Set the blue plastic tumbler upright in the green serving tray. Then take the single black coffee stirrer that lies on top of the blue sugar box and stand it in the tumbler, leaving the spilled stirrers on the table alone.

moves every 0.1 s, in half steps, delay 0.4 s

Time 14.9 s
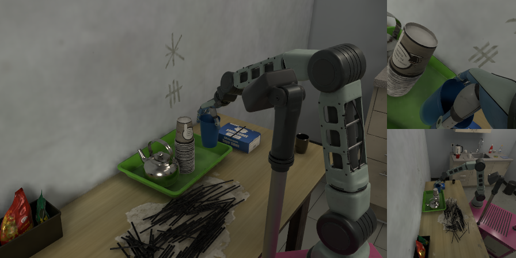C529 R508677575500600500424500565080t513490603i518584605m503583606r489581602l477580590e586588484

R498550496
R500550496
R500544496
R500536498
R500522498
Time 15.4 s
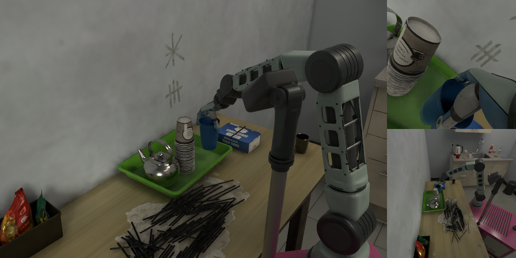C529 R507681575500600500424500564080t513490603i518584605m503583606r489581602l477580590e584588485

R502514500
R500506498
hold
hold
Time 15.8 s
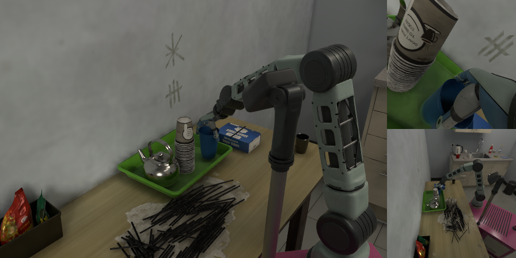C529 R507691575500600500424500565080t513490603i518584605m503583606r489581602l477580590e582590489

hold
Rt499508502i500496501m500499500r501498500
Rt501500500i500499500m500499500r500499500
Rt500499499i500501500m500502500r500502500l500501499
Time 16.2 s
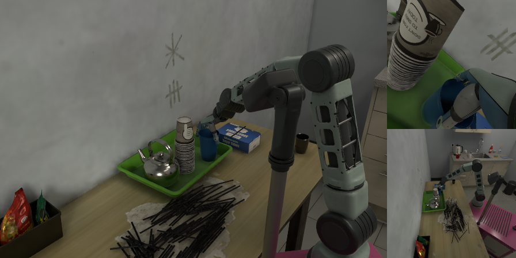C529 R507693575500600500424500565080t513490603i518585605m503583606r489582602l477580590e582590490

Rt500498499i500502500m500503500r500503500l500503499
R502498498t499496498i500503500m500505500r500505500l500504498
Rt498493496i500509496m500509497r500511498l500509495
Rt500494497i500509495m500508497r500511497l500508495
Rt500498499i500507496m500506497l500506496
Rt502502501i500505497l499505497
hold
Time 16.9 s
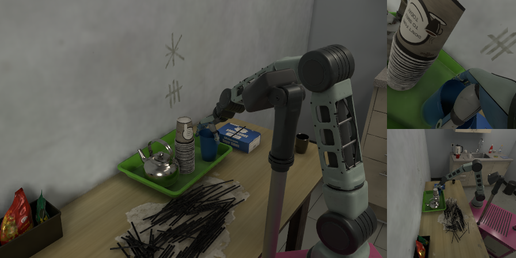C529 R507693575500600500424500565080t513487602i518588605m503587606r489585602l477583588e582590490

hold
Ri500503498
Rt499499500
hold
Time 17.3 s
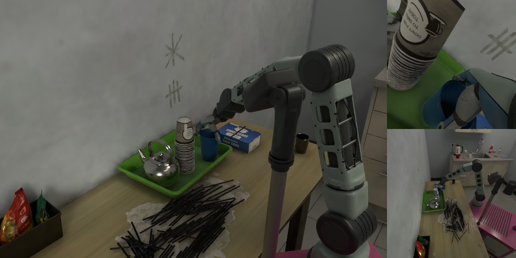C529 R507693575500600500424500565080t513482600i518593602m503595603r489595600l477591583e582590490

hold
hold
R500498498
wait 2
R500498498t500499499i500505497m500502499r500501499l500501499
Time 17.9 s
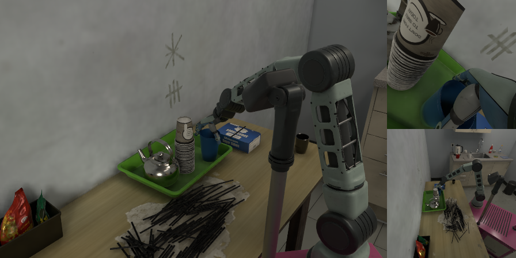C529 R507693575500600500424500565080t513483600i518594602m503596602r489596599l476593582e582590490

hold
Rm500501499
Rl500502498
hold
hold
Rl499503498
hold
hold
Rl500500499
Rl500499500
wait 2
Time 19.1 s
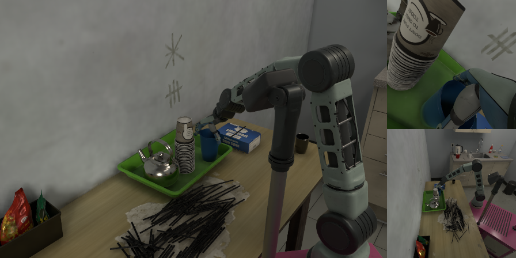C529 R507693575500600500424500565080t513482600i517595602m503597601r489597598l476595581e581590490

R500478498l501500501
R500458500
R504446502
R511446507
R515458513
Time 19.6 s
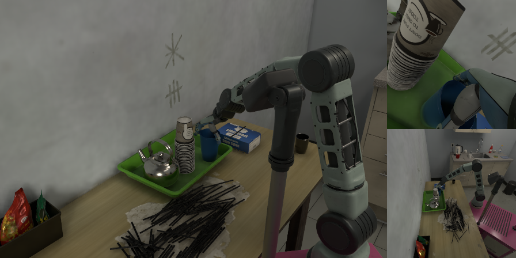C529 R507693575500600500424500565080t513482600i517595602m503597601r489597598l476594581e581590490

R517476517l500501499
R517486515
R513492511
Rl499502499
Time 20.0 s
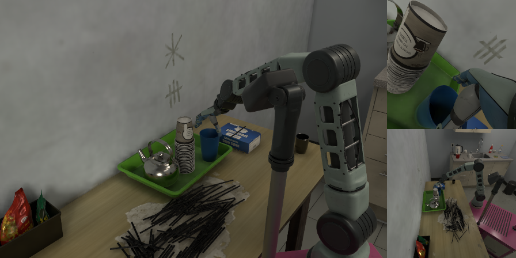C529 R508683576500600500424500565080t513482600i517595602m503597601r489597598l477594582e584589486

hold
hold
Rm500499500
Rt500502501i499501499m500484501r500493502l500498501
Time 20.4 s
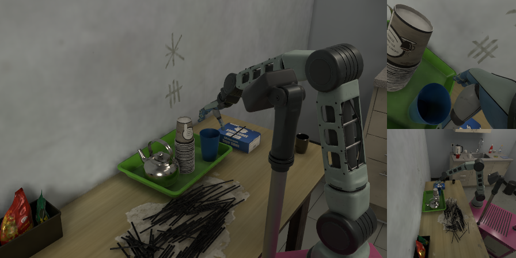C529 R511680579500600500424500565080t513482600i517595602m503597601r489597598l477593582e585588486

Rt500504502i497497501m500458493r500466500l501481509
Rt500506503i496495502m501448474r502442479l504453503
Rt500506503i497496501m502460463r502450461l506443479
Rt500504502m501482474r503474463l505461462
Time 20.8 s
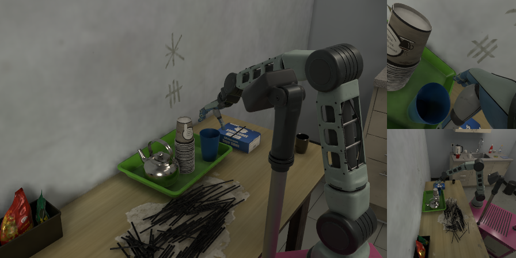C529 R511680580500600500424500565080t513482600i517595602m503595601r489596599l476595581e585588486

Rt500502501m501495489l502485469
Rm501499494l500500487
Rr500500495l500500495
R511498507498500502500t500508501i499491499m500500497r500500495
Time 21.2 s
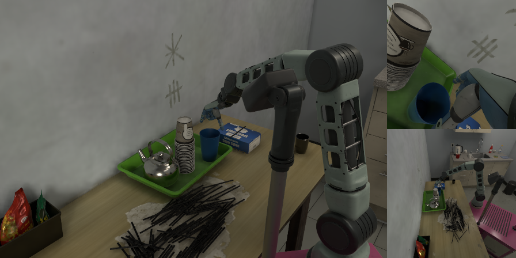C529 R511680580500600500424500565063t513488603i513589604m505539572r491536571l481538574e585588486

R527500520492498507500t500511498i499482489
R549500537487498511500t500511494i500484487r500500499
R564500552481498515500t500512488i501489490
R574504559477498520500t500511489i501490497
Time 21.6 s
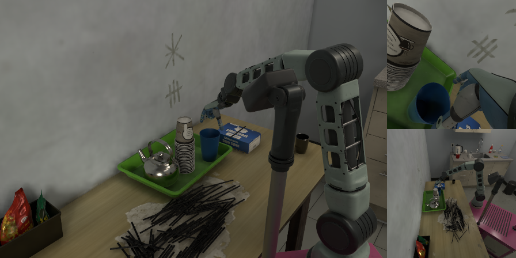C529 R511680580500600499424500565060t513490603i513588604m506537563r492534558l482533551e585588486

R581510567475498522500t501512492i501489499e512520567
R581516567473498522500t501510497i501495500
R580522565473498522500i501495500
R578530563473498522500t500503500
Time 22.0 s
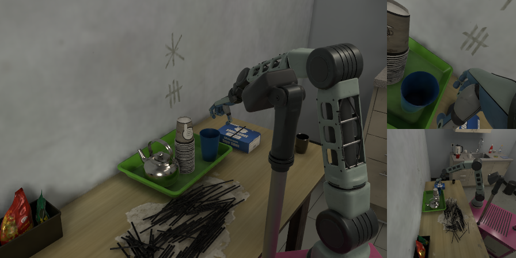C529 R522680589491599488423501563033t513506596i513568592m505537563r492533556l482532550e588590493

R570536558475498522500
R561540548477498520500t500501500
R551540539481498515500t501503500
R542536533485498513500t500501499i500498499m500500499
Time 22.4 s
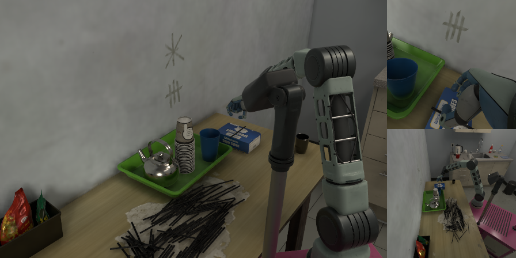C529 R539684603476592469422501562017t514518591i514559592m505537563r492534556l482532550e591595509

R532530526489500511500t500504498i500495498m500500498r500500498l501501499
R523524517490500507500t500502500i500501500m500499500r500501500l501500500
R513514509494500504500m500500501
R506506506r500500501
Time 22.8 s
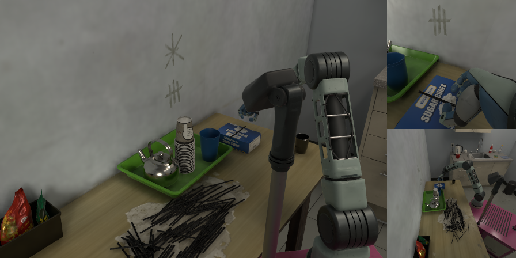C529 R550693613465582454421500561014t514520591i515557592m505537563r492534556l482532550e596605528

R502502500498500500500
hold
hold
hold
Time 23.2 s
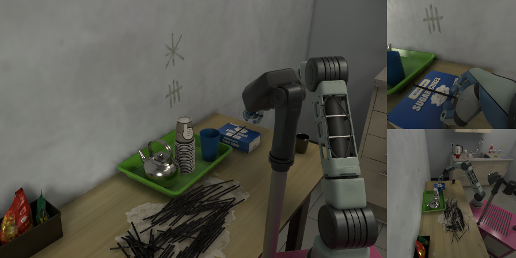C529 R555697617461577449421500561012t514522591i515557591m505536562r492534555l482533550e599611536

hold
hold
R498496498
hold
R498498498
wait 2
R482504501
R464512502
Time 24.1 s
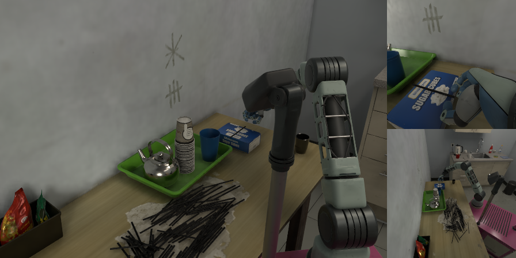C529 R555698617461577449421500561012t514522591i515557592m505537563r492534556l482532550e600612536

R464518502
R476520502e483510509
R486518501
R494514498
R500506498
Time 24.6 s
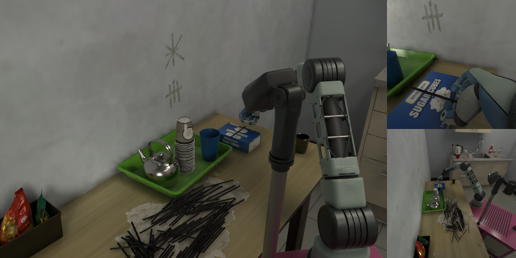C529 R550700617461576449421500561012t514522591i515557592m505537563r492534556l482532550e598613537

hold
hold
hold
hold
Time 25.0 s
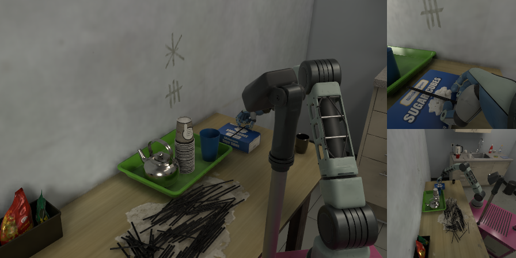C529 R548704618461576449421501561012t514522591i515557592m505537563r492534556l482532550e596615539

hold
R502498500
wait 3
R500498498
R500502498
R500506498
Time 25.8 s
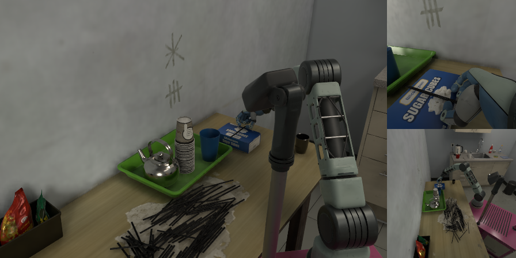C529 R548704618461576449421500561012t514522591i515557592m505537563r492534556l482532550e596615539

R500508498
R500508498
R500498498
Ri499500500
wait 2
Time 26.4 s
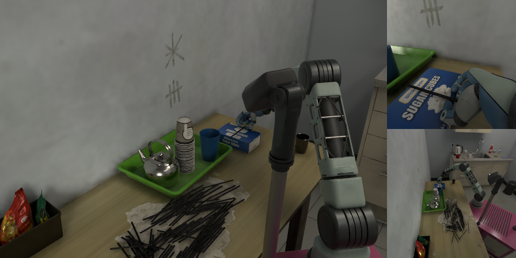C529 R548705618461577449421500561012t514522591i515557591m505537563r492534556l482532550e596615540

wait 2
Rt500503500i500497501
Rt500505500i500495500
hold
R498500496i501495500
Ri501495500
Rt500501500i501495500
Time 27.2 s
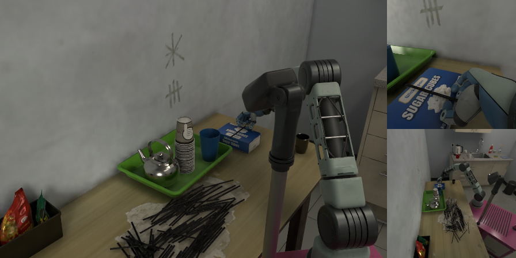C529 R548705618461577449421500561012t515522591i514557591m505537563r492534556l482532550e596615540

Rt500502500i501495500
Ri500495500
Rt499503500i500495500
Rt499504500
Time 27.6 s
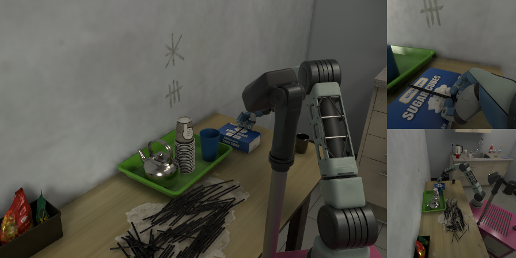C529 R548705617461577449421500561004t515527590i515551592m505537563r492534556l482532550e596615540

Rt499504500
R500500498t500501499
Rt500503498i501496497m500500498r500500498l500501499
Ri501495497m500500497l500500498
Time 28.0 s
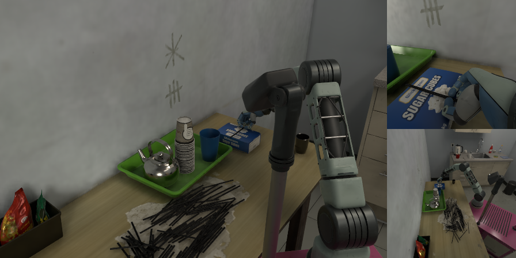C529 R548705617461577449421500561000t515529590i516545592m505537563r492534556l482532550e596615540

Rt500505498r500500497
Rm500500497l500500498
Rr500500498l501500498
hold
Rm500500497r500500498l500500498
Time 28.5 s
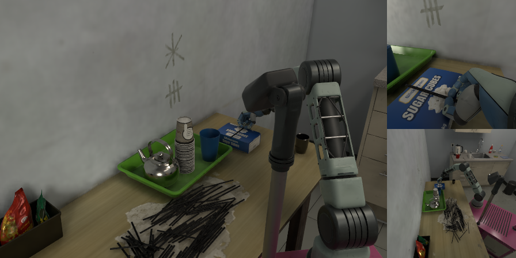C529 R548705617461577449421500561000t515529590i516544592m505537560r492534554l482533549e596615540

hold
R500494498
R500486498m500500498r500501498l500501499
R498466496504502498500t500504498
R496448494510502493500t500503499i500497498m500501500
R487430485515500487500i501497498m500500501r500501500
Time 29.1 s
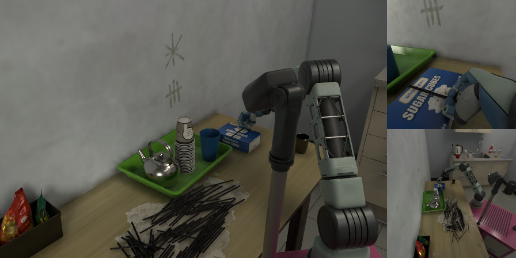C529 R548705617461577449421500561000t515529590i516544592m505537556r492534551l482533545e596615540

R478420475521500483500m500500502r500501501l500500501
R470416468527500478500
R465422462528500476500
R461426460528500476500
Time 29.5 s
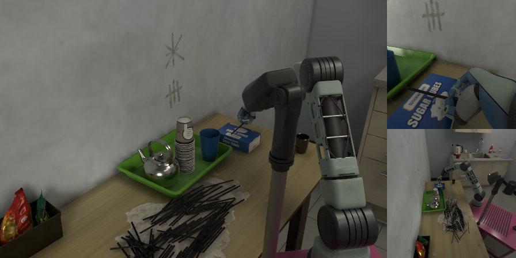C529 R547697617463580453421500562000t515529591i516544592m506537555r492534549l482534545e595612536

R463426460528500476500
R463432460528500476500
R463442460528500476500
R465452462528500476500
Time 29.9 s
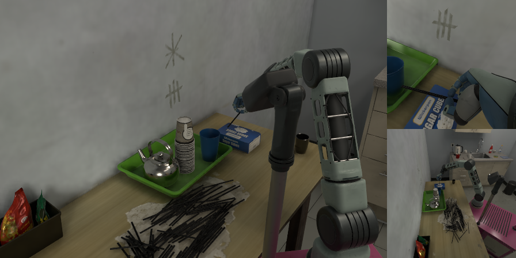C529 R541681610477592469421501561000t514530591i516544592m506537556r492535550l482534546e592600518

R463456460528500474500
R465464460526500474500
R465470460526500476500
R465474460528500476500
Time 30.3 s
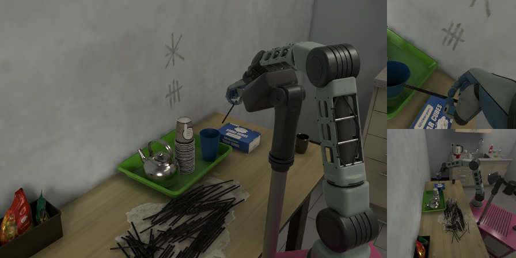C529 R534668603494599490421501562000t514530591i516544592m506537556r492535550l482534546e590592501

R465480462528500476500
R465484462528500476500
R465488462528500476500t502503498i500497499m500500501r500499501
R468492464526502476500
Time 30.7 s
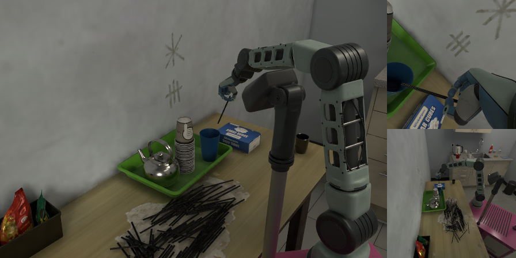C529 R527661595512599511422503562000t514530591i516544592m506537556r492535550l482534546e589588487

R468494464526500476500
R472494470525500480500
R476496474521500483500
R483498479517500485500
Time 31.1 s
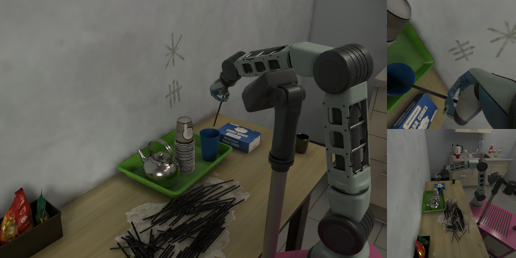C529 R520659588529590531423503563000t515530591i516544592m506537557r492535551l482534546e588587479

R485498483513500489500
R489498487509500491500
R493498490506500494500
R498498494
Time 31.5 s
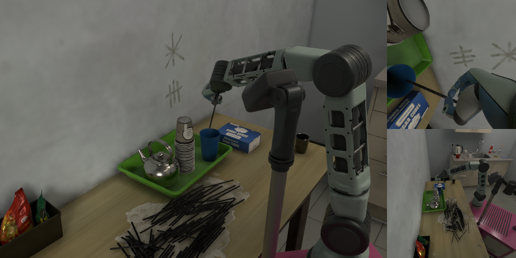C529 R515657583541579546423503564000t516530590i516544592m506537557r492534551l482534546e586586474

hold
hold
hold
R500522498500500496500
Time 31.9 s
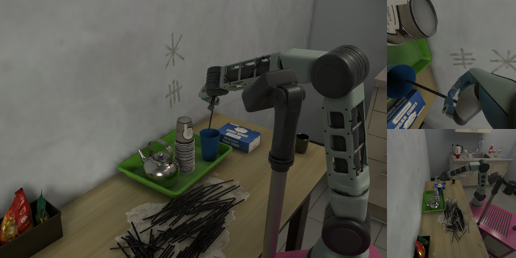C529 R513657581545573551423503564000t516530590i516544592m506537557r492534551l482534546e584586473

R500548498499500492500
R500568500499498490500
R502580500499498490500t499503499
R502578498499498492500e454512509
R500572498500498494500
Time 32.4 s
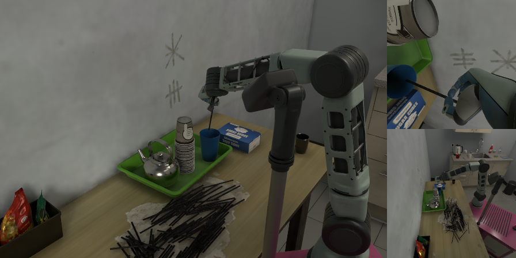C529 R513659580546573550423504564000t516530590i516544592m506537557r492534551l482534546e583587474

R500556498
R502544500
R502530498
R500518498
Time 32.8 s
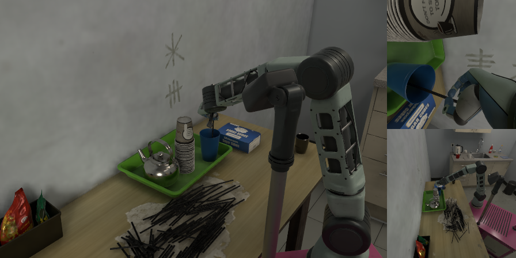C529 R513676581550570551423510563000t515530591i516544592m506537557r492534551l482534546e575589476

R500506498
hold
hold
R502498498499502508500
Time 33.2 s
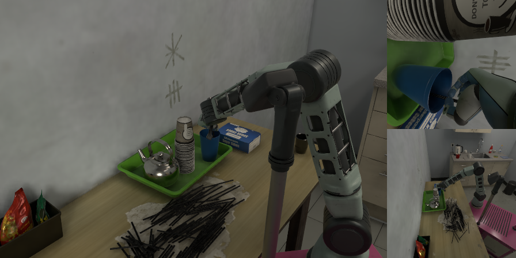C529 R513686581551569551423511563000t515530591i516544592m506537557r492534551l482534546e569591478

R502500498497502514500
R502502498497502516500
R502502500497502516500
R502500500497502512500
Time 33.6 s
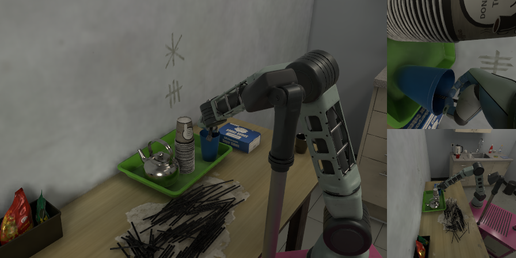C529 R513687581551570551423511563000t515530591i516544592m506537557r492534551l482534546e568591478

R502500500499502508500
hold
hold
hold
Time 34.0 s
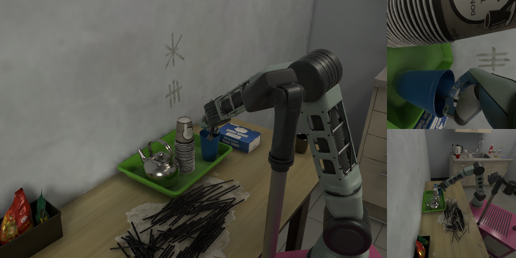C529 R513688581543576548423503564000t515530591i516544592m506537557r492534551l482534546e570591478

Rt500501500i500498499
Rt501500500i500499500
Rt500498500i500502500
Rt500497500i500503500
Rt499494500i499509500m500500501r500500501l500500501
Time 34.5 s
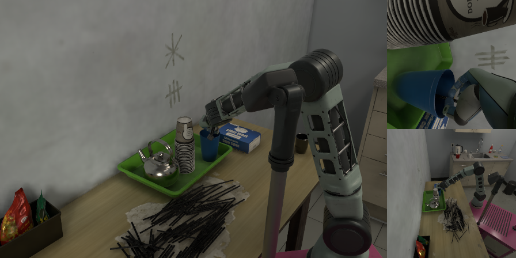C529 R513689581542578547424502564000t515530591i516544592m506537557r492534551l482534546e570591478

Ri499509500m500499503r500500502
Rt500498500m500499504r500499502l500500501
Rr500499502l500500501
Rt500501500m500500502r500500502l500500501
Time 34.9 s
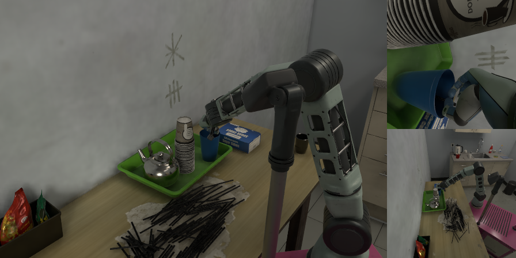C529 R513689581542578547424502564001t515528591i516545592m506537557r492534551l482534546e570591478

Ri500500499r500500502l501499503
hold
hold
Rl500500501
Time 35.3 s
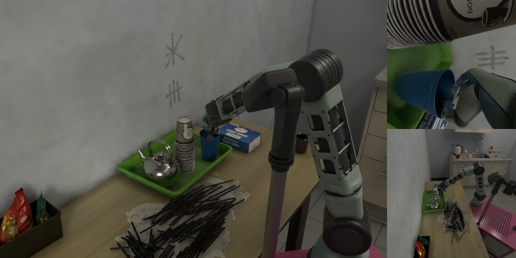C529 R513689581542578547424502564008t514524591i515554592m506536562r492534554l482534547e570591478

R502484498t499492500i498509500
R502460496t498487500i498515500
R505438484t498488501
R512426465t498492500
R519430449t499496500
R522446438
R520462441t501499500
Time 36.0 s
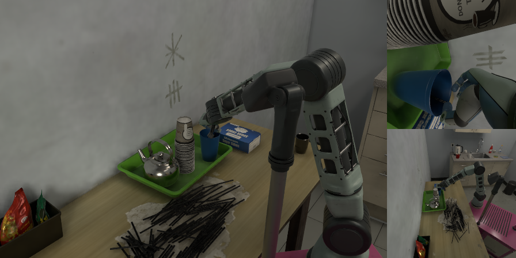C529 R513685581542578547424502564018t513518591i514562592m506536562r492533555l482533550e573590477

R517470447
R511478461
R510484475
R505490486
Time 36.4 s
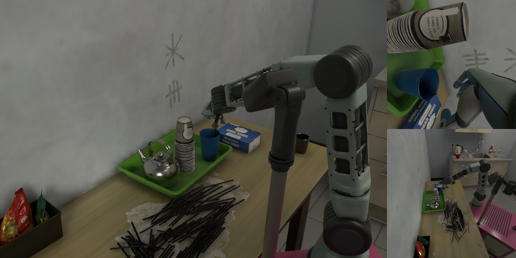C529 R516671571541578548423501564030t512510591i513569591m506536562r492533555l482533550e587586471

hold
hold
hold
hold
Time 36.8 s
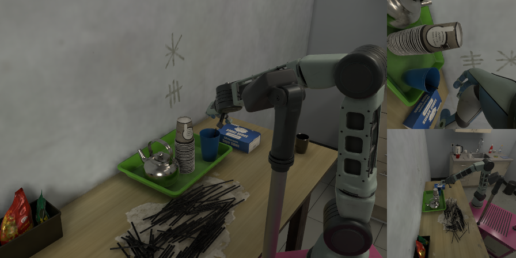C529 R520666563541578548423501564030t513510591i513569591m506536562r492533555l482533550e597584467

hold
hold
hold
hold
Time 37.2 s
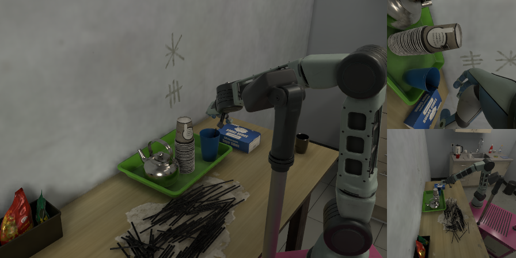C529 R520666562542578547424502564030t513510591i513569591m506536562r492533555l482533550e597584467

hold
hold
hold
hold
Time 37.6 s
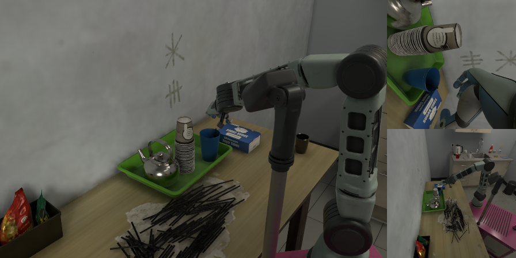C529 R520666562542578547424502564030t513510591i513569591m506536562r492533555l482533550e597584467

done
